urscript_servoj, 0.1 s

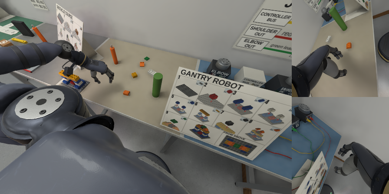R joints 132 38 -114 105 96 -114 132, 484 -259 327, -2 -1 -100, 20 -98 1, 46, tips 15 16 124, 23 77 125, 6 77 126, -10 40 66, -22 39 60. L joints 79 117 -97 115 120 -49 -60, 303 480 88, -1 1 -100, -75 66 2, 47, tips 15 -16 124, 24 -78 126, 6 -78 125, -10 -41 66, -21 -40 59. Torso joints 719. Base. Head 37 56. Camera 106 42 556, 44 33 -83, 60 -80 0
servoj([2.3009, 0.6682, -1.9896, 1.8361, 1.6714, -1.9843, 2.3082]) # right
rq_move(132) # right
set_thumb([0.015, 0.016, 0.124]) # right
set_index([0.023, 0.077, 0.125]) # right
set_middle([0.006, 0.077, 0.126]) # right
set_ring([-0.010, 0.040, 0.066]) # right
set_little([-0.022, 0.039, 0.060]) # right
servoj([1.3742, 2.0338, -1.6968, 2.0011, 2.0868, -0.8528, -1.0419]) # left
rq_move(131) # left
set_thumb([0.015, -0.016, 0.124]) # left
set_index([0.024, -0.078, 0.126]) # left
set_middle([0.006, -0.078, 0.125]) # left
set_ring([-0.010, -0.041, 0.066]) # left
set_little([-0.021, -0.040, 0.059]) # left
set_torso([0.719])
set_base([0.000, 0.000, 0.0000])
set_head([0.6433, 0.9846])

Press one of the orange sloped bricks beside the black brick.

set_thumb([0.015, 0.015, 0.124]) # right
set_middle([0.006, 0.078, 0.125]) # right
set_ring([-0.010, 0.041, 0.065]) # right
set_little([-0.021, 0.039, 0.060]) # right
servoj([1.3751, 1.8935, -1.7107, 2.0182, 2.0873, -0.8867, -1.1332]) # left
set_middle([0.006, -0.077, 0.125]) # left
set_ring([-0.010, -0.040, 0.065]) # left
set_base([0.000, 0.000, 0.0002])
set_head([0.6409, 0.9840])
